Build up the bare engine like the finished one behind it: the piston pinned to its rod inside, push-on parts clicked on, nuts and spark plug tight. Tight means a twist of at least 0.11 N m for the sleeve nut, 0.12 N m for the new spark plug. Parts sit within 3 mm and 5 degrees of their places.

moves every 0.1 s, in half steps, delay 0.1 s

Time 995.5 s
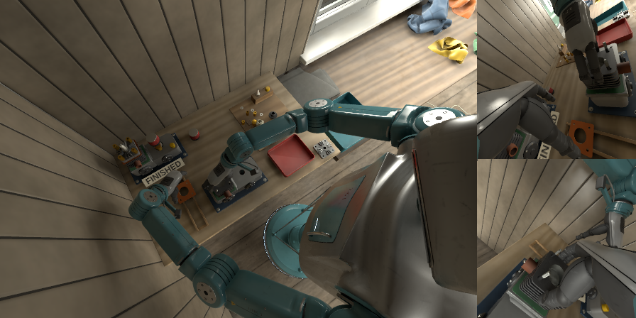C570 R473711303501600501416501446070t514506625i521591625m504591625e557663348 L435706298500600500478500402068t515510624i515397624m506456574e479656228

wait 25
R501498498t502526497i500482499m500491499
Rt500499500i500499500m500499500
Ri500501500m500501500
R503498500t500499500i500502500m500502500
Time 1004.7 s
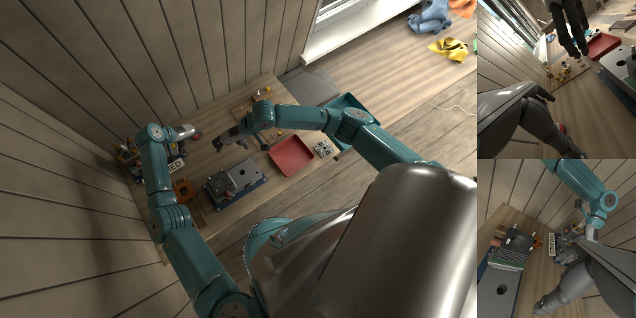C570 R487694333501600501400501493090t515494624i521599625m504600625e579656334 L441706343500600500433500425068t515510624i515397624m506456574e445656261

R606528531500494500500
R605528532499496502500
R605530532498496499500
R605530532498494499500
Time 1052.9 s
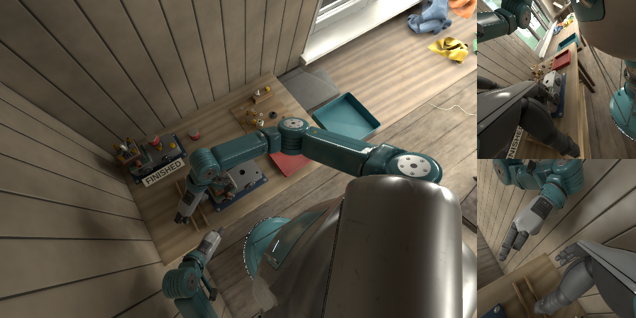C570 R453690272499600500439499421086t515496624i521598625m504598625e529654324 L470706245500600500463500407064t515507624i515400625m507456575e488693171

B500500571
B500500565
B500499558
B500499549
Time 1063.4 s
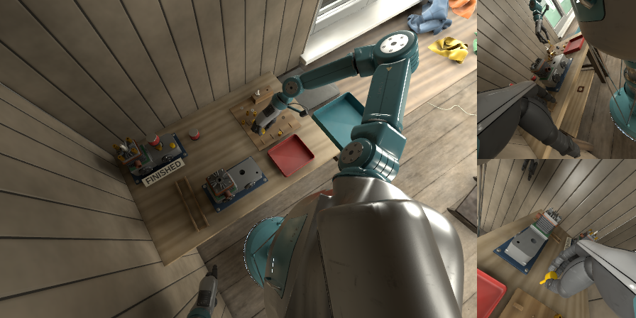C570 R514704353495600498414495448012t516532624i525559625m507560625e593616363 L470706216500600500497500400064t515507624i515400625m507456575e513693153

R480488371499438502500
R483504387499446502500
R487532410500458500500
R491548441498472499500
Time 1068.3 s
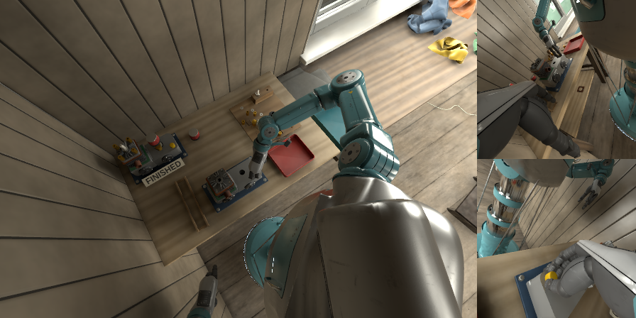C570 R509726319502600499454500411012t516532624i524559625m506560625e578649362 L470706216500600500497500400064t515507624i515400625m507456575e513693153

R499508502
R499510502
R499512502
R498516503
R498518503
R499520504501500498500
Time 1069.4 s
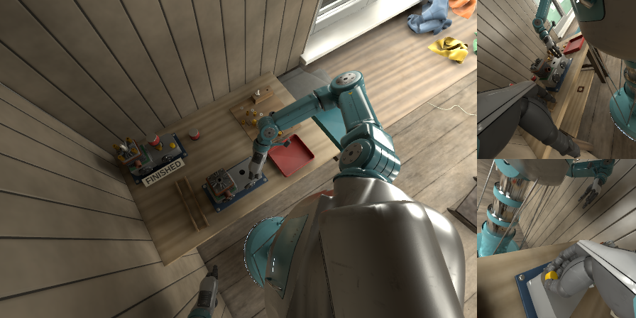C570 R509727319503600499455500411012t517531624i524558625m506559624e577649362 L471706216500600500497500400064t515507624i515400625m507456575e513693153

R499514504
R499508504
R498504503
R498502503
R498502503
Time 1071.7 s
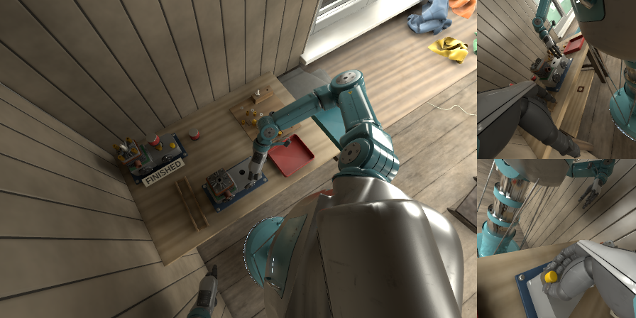C570 R509726319503600499455500411032t516523624i524570625m506569625e577649362 L470706216500600500497500400064t515507624i515400625m507456575e513693153

hold
hold
R499494502
R498480503
R500462513500502500500
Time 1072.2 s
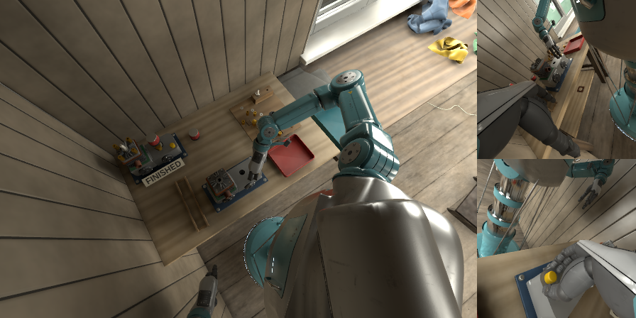C570 R509725319503600499455500411035t515522624i524572626m506572625e577649362 L470706216500600500497500400064t515507624i515400625m507456575e513693153

R508446532500508500500
R517450559499518502500
R525478584499524502500
R530506601499528502500
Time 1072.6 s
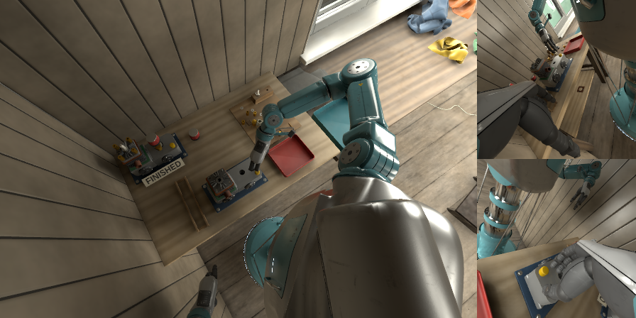C570 R511716328502600498447500415035t515522624i524572626m506572625e582640364 L470706216500600500497500400064t515507624i515400625m507456575e513693153

R530518606500530503500
R529522608500532503500
R529522608500532503500
R530522606500532503500
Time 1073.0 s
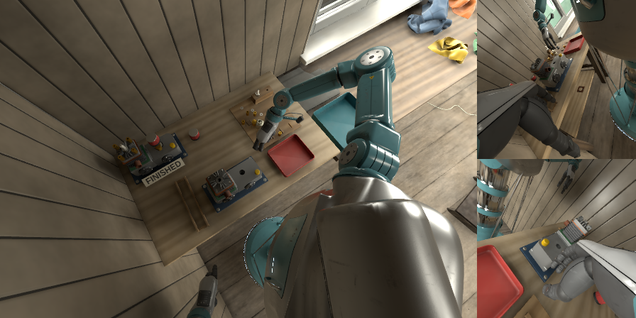C570 R517719350500600498430498429035t515522624i524572626m506572625e588629364 L470706216500600500497500400064t515507624i515400625m507456575e513693153

R532520607500530503500
R530520606499530502500
R530522606499532502500
R530522603502532501500
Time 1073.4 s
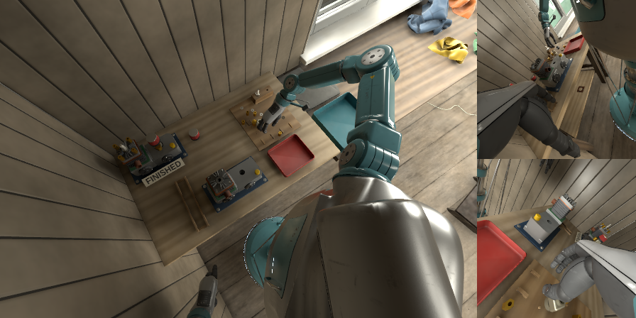C570 R523724373497600497416496446035t515522624i524572626m506572625e588628364 L470706216500600500497500400064t515507624i515400625m507456575e513693153

R528520602502530501500
R524518591500526503500
R519514569502520501500
R515510545500514500500
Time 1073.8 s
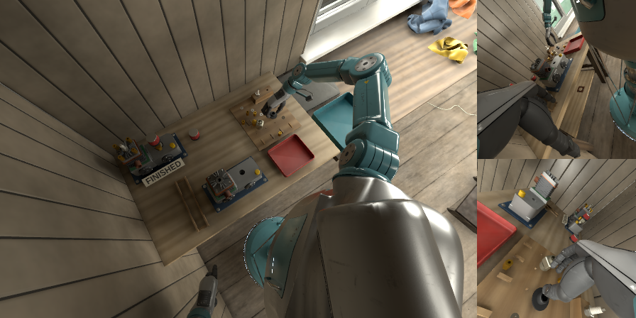C570 R529728393495600498407495465035t515522624i524572626m506572625e587635364 L470706217500600500497500400064t515507624i515400625m507456575e513693153

R507504526500508500500
R503502512
hold
hold
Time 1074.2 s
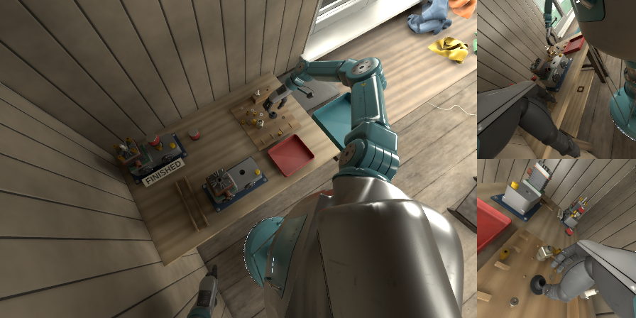C570 R531729398495600498405495469034t515522624i524572626m506572625e586638364 L470706216500600500497500400064t515507624i515400625m507456575e513693153

hold
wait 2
R500518500
R500534500501500498500
R498544499
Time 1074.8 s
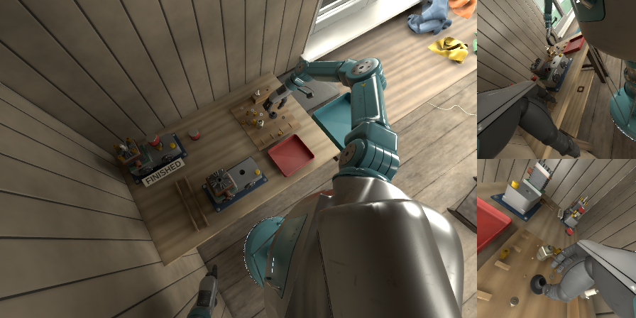C570 R531730398495600498405495469034t515522624i524572626m506572625e585639363 L470706216500600500497500400064t515507624i515400625m507456575e513693153

R500542500
R501532498e496536489
R500518500
hold
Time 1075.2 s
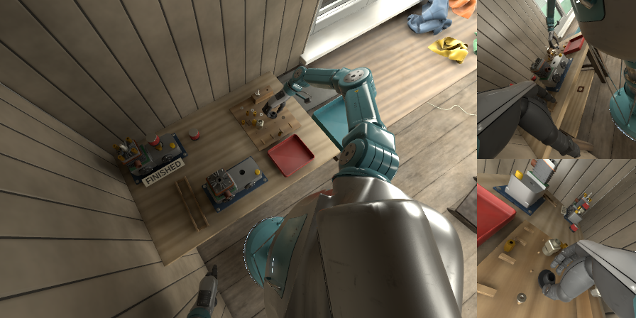C570 R530738397496600498405495469034t515522624i524572626m506572625e583647362 L470706216500600500497500400064t515507624i515400625m507456575e513693153

R500502500
hold
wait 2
Rt500506500i500494500m500496500
hold
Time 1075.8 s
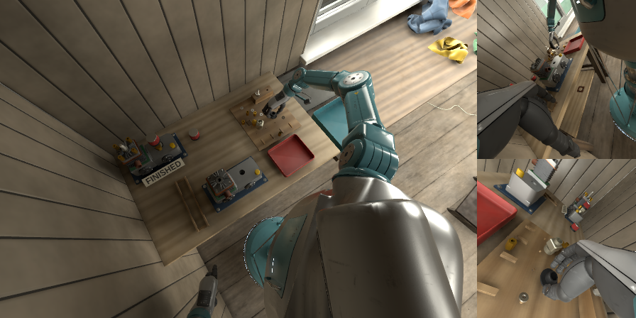C570 R531739397496600498405495469034t515522624i524572626m506571625e583649361 L470706216500600500497500400064t515507624i515400625m507456575e513693153

Ri500494500m500495500
Rt500504500i500494500m500495500
Rt500504500i500494500m500496500
Rt500504500i500494500m500495500
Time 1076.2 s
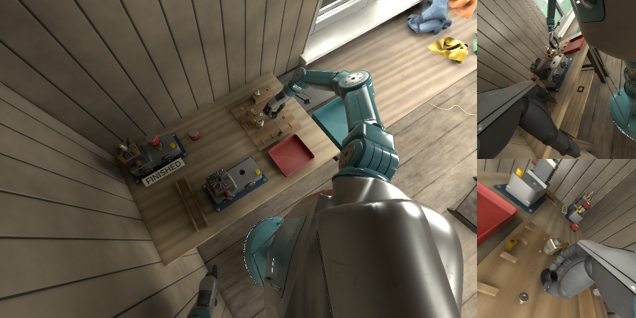C570 R531739397496600498405495469021t515528624i524564626m506565625e583649361 L470706216500600500497500400064t515507624i515400625m507456575e513693153

Rt500499500i500499499m500495500
Rm500495500
Rt500506499i499496499m500499500
Rt501515496i499492498m500498498
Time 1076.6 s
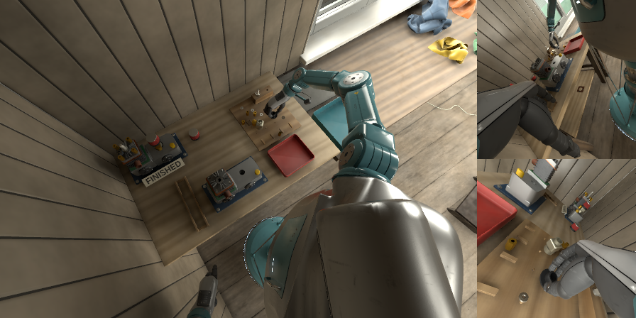C570 R531739397496600498405495469019t515527625i524562625m506561626e583649361 L470706216500600500497500400064t515507624i515400625m507456575e513693153

hold
Rt502516496i499492498m500496498
R500490500t503516496i498491498m500495498
R500474500
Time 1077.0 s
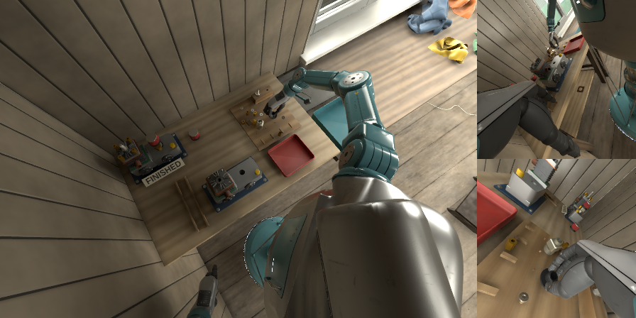C570 R531739397496600498405496469017t513529625i524561626m506562625e583649361 L470706216500600500497500400064t515507624i515400625m507456575e513693153

R494452488502498501500t504516495i498490497m500494498e529456505
R482432465502494501500e534428509
R467430433500488500500i498489496
R451446402497482500500t503517495m500493497
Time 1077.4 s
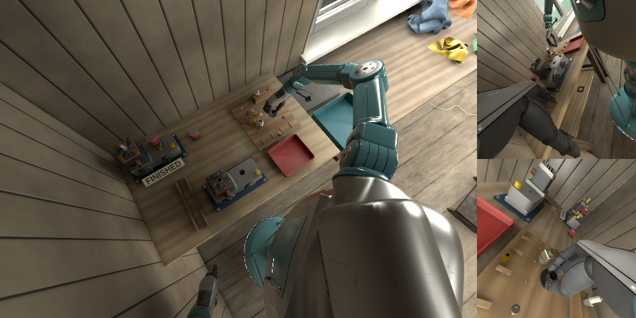C570 R528728393496600500406496466015t515531624i524561626m506561625e588639363 L471706217500600500497500400064t515507624i515400625m507456575e513693153

R443460383497478500500t503519494i498488496
R442466377499476502500t504520494i498487496m499492497
R443466380499476502500t504520493
R443466380499476502500
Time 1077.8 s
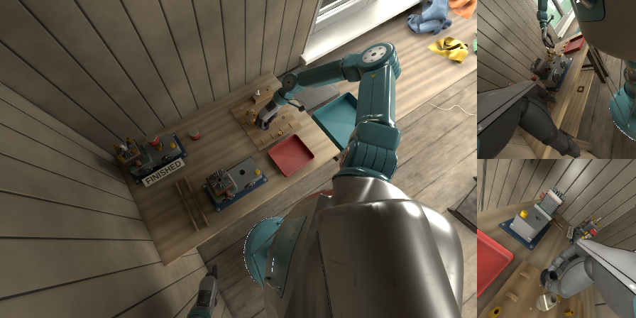C570 R518720372496600498411496454014t514531624i525560626m507561625e588626364 L470706216500600500497500400064t515507624i515400625m507456575e513693153

R441464378499476502500
R441464378497476500500
R440466380498476499500
R441468381500478500500
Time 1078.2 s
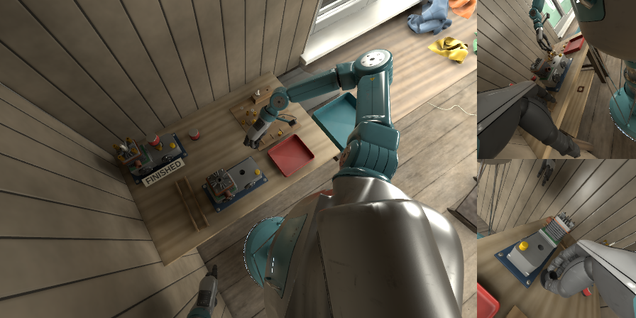C570 R505712343496600497422495438014t515531624i525560626m506560625e588632364 L470706216500600500497500400064t515507624i515400625m507456575e513693153

R447484391500480500500
R454512407500482500500i496486494m500494497
R467534435499488502500
R485544468499494502500
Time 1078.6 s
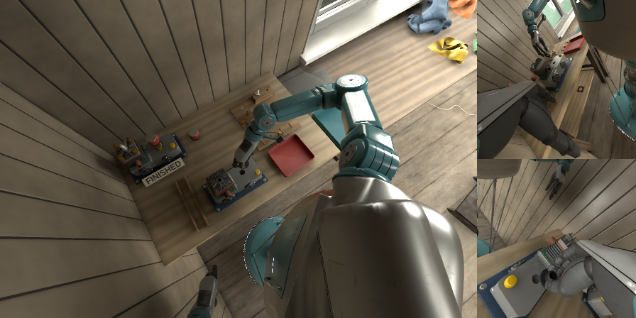C570 R494711322497600497432496427014t515531624i525560626m506560625e579651361 L470706216500600500497500400064t515507624i515400625m507456575e513693153

R496540492
R500526500
R500512500
R500504500
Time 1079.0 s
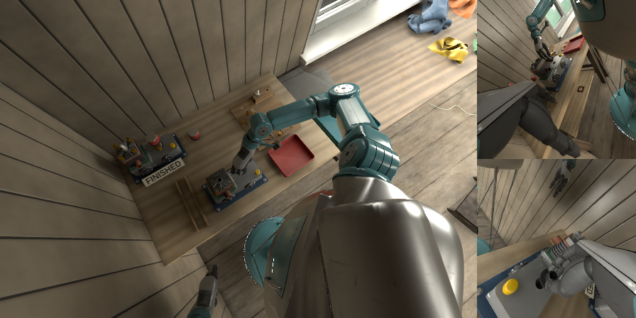C570 R493718320496600496433495426014t515531624i524560626m506560624e577658358 L470706217500600500497500400064t515507624i515400625m507456575e513693153

hold
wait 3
R500502500
R500504500500500497500
R500506500498500496500
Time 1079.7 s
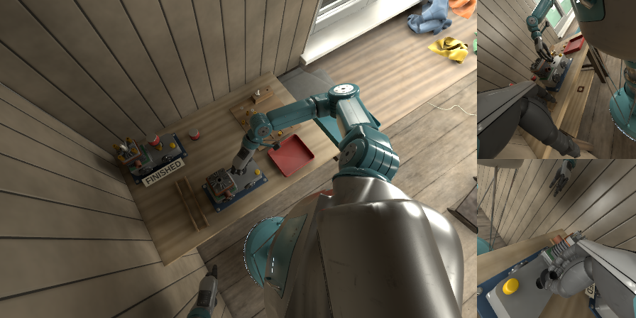C570 R493718320497600496433495426014t515531624i524560626m506560624e577658358 L470706216500600500497500400064t515507624i515400625m507456575e513693153

R500506500497500495500
R500508503497500495500
R500508503497500495500
R500510500
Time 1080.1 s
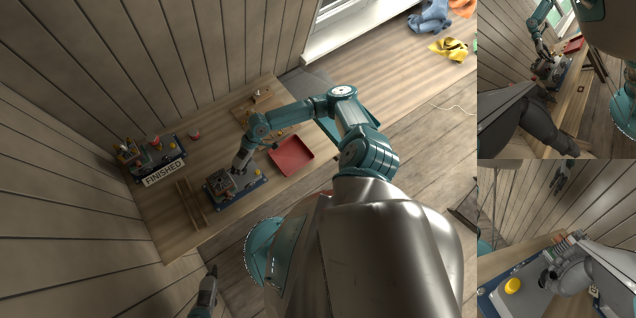C570 R493720320500600494433496426014t515531624i524560626m506560624e575659358 L470706216500600500497500400064t515507624i515400625m507456575e513693153

R500510500500500497500
R500510500498498499500
R499510502
R500512500500500500500t505520494m500495499
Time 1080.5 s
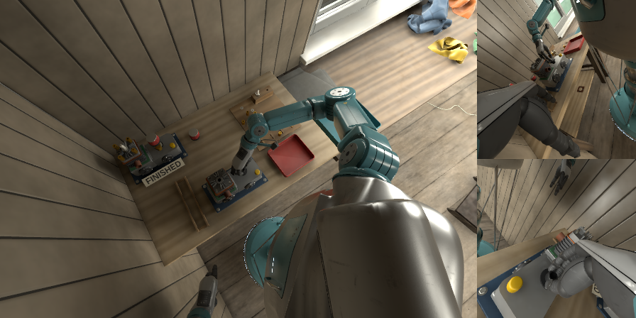C570 R493722320502600493433496426014t515531624i524560626m506560624e574661357 L470706216500600500497500400064t515507624i515400625m507456575e513693153

R500510500
R500510500
R500510500
R500510500
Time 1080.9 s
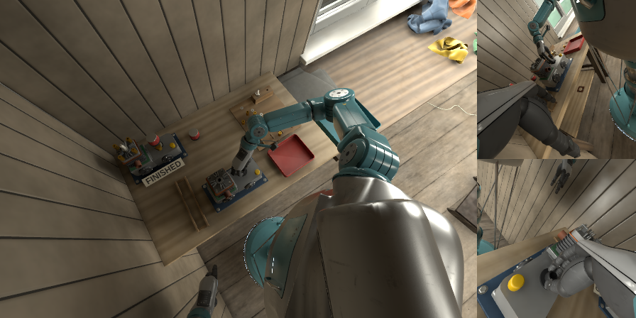C570 R493724320502600493433496426014t516531625i524560626m506560625e574662357 L470706216500600500497500400064t515507624i515400625m507456575e513693153

R500510500
R500508500
R500506500
R500506500
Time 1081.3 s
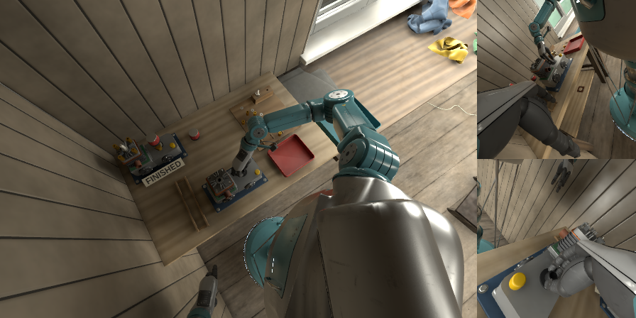C570 R493726320502600493433496426014t516531625i524560626m506560625e574663356 L470706216500600500497500400064t515507624i515400625m507456575e513693153

Rt503519493i497485494
R500500500
hold
hold
hold
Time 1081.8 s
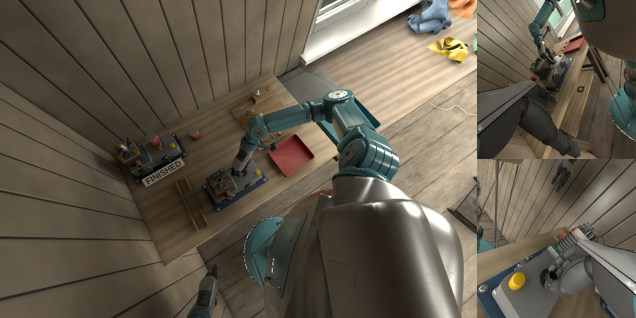C570 R493726320502600493433496426014t516531624i524560626m506560625e574663356 L470706216500600500497500400064t515507624i515400625m507456575e513693153

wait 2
Rt502518495i498486495m500496498
Rt501508498i499494498m500498499
Rt500499500i499500500m500501500
Ri499501500
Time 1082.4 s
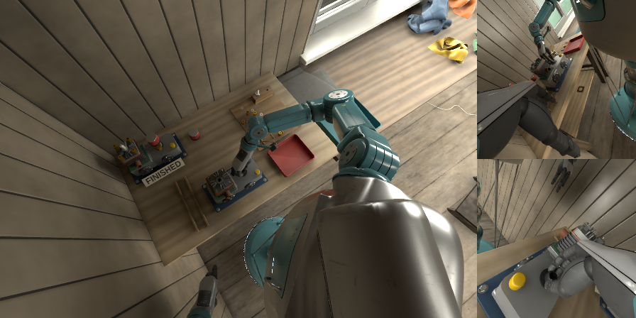C570 R493726320502600493433496426015t515530624i524560626m506560625e574663356 L470706216500600500497500400064t515507624i515400625m507456575e513693153

Rt500499500i500502500m500502500
Rt501498500i500502500m500502500
Rt501496500i500504500m500504500
Rt500493500i500508499m500508500
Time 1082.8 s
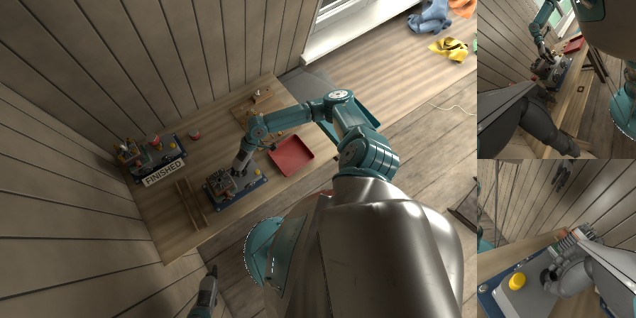C570 R493726320502600493433496426020t515528624i524563626m506563625e574663356 L470706216500600500497500400064t515507624i515400625m507456575e513693153

Rt500496500i500506499
hold
Ri500501500m501501500
R500492500t500501500
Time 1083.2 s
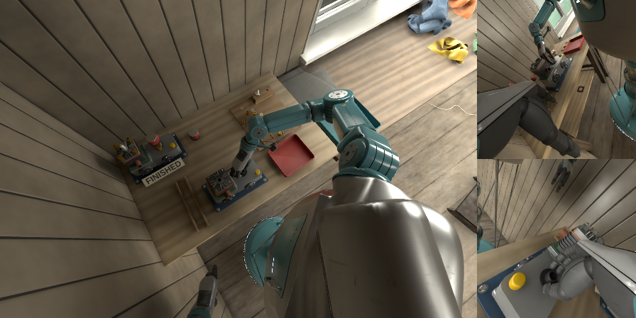C570 R493726320502600493433496426032t515523624i524570625m506570625e574663356 L470706216500600500497500400064t515507624i515400625m507456575e513693153

R500478500
R500456500
R500436500
R502424501
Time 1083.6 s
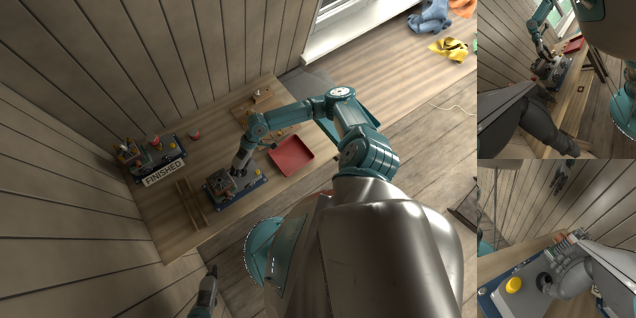C570 R493719320502600493433496426031t516524624i524570625m507570625e574661357 L470706216500600500497500400064t515507624i515400625m507456575e513693153

R502420501
R500420500
R498424499
R500440500
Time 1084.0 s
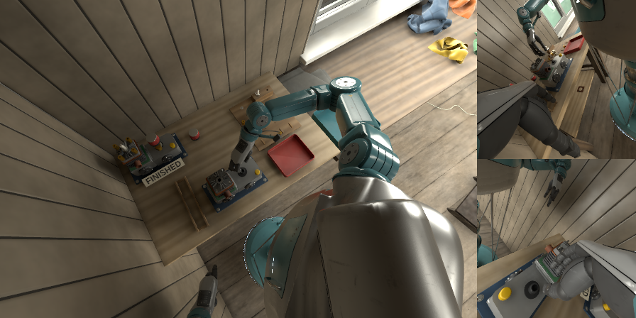C570 R493703320502600494433496426031t516524624i524570625m507570625e575653361 L470706216500600500497500400064t515507624i515400625m507456575e513693153

R500458500
R500474500
R500486500
R500494500
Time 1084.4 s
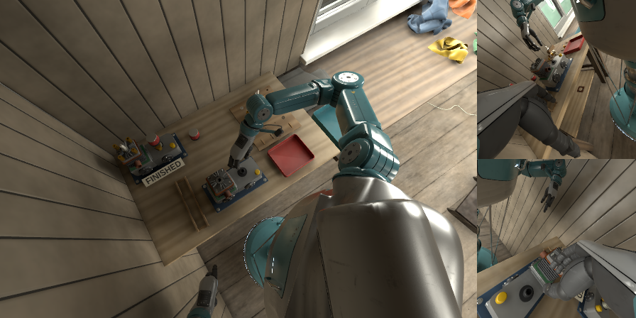C570 R493694320502600493433496426031t516524624i524570625m507570625e575650362 L470706216500600500497500400064t515507624i515400625m507456575e513693153

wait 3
Rt499498500i500503501m500501500
Rt499489502i500513503m500508502
Rt499476501i498522502m499520502
Rt500469499i497529498m498528501
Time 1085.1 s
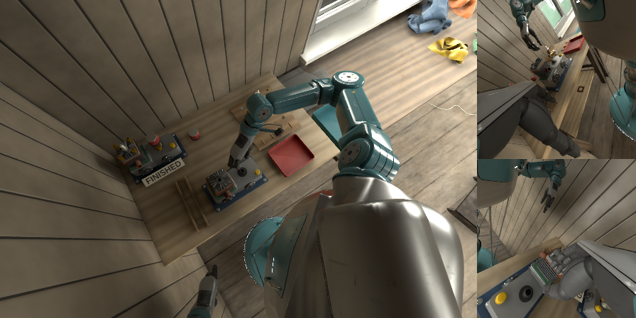C570 R493694320502600493433496426037t515521625i524575627m507572626e575649363 L470706216500600500497500400064t515507624i515400625m507456575e513693153

Rt501474497i497523496m498528498
Rm498518498
hold
hold
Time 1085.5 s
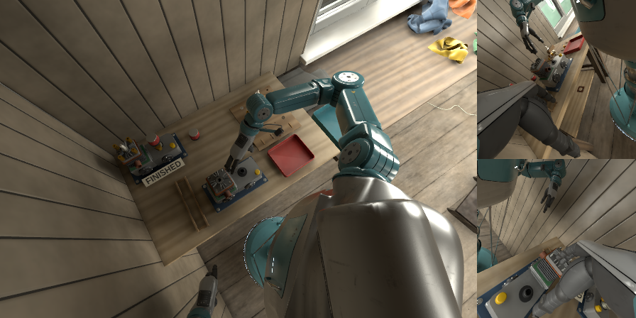C570 R493694320502600493433496426096t515490624i521604625m505604626e575649363 L470706216500600500497500400064t515507624i515400625m507456575e513693153

hold
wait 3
R502504507500510500500t499508501i500492501m500496499
R505508517500522500500t499514501i500486501m500491499
R511518534501538498500t500515501i500485501m500488500
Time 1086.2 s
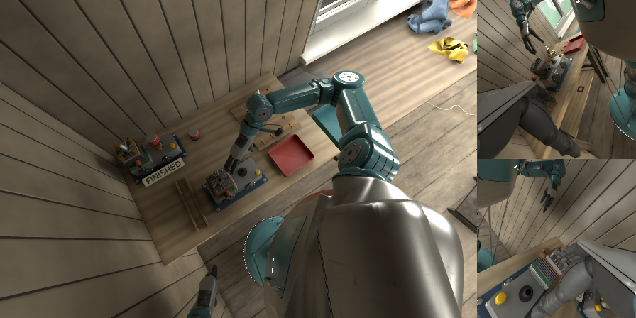C570 R493694320502600493431496428096t515489623i521604625m504605625e575649363 L470706216500600500497500400064t515507624i515400625m507456575e513693153

R515524545501554498500t500512500i500488500m500487500
R519528553503564500500t500512500i500488500m500487501
R519530556503568500500t500506500i500490500m500488500
R519530556502568501500t500506500i500495500m500490500
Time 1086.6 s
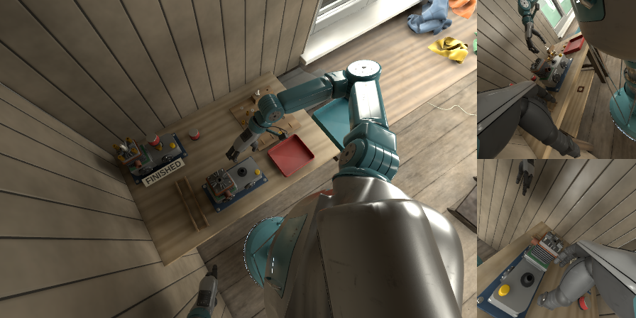C570 R496699329500600494410498457066t515507624i521585625m504589625e584638364 L470706217500600500497500400064t515507624i515400625m507456575e513693153

R517530555500568500500t500504500i500497500m500495500
R517530555500568500500t500502500m500501500
R516530557503570500500t500508500i500493500m500499500
R518528558503570500500t500501500i500499500m500499500
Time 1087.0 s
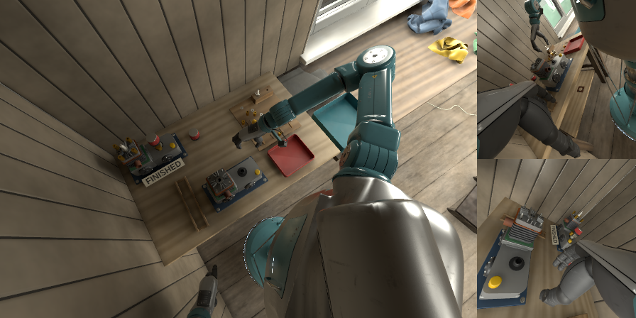C570 R500705341498600495400498504052t515513624i521579625m504581625e588628364 L470706216500600500497500400064t515507624i515400625m507456575e513693153

R517528559503570500500t500508499i500496499m500495499
R517530559501570498500t500498500i501503500m500499500
R515532558501570498500
R516530557501570498500
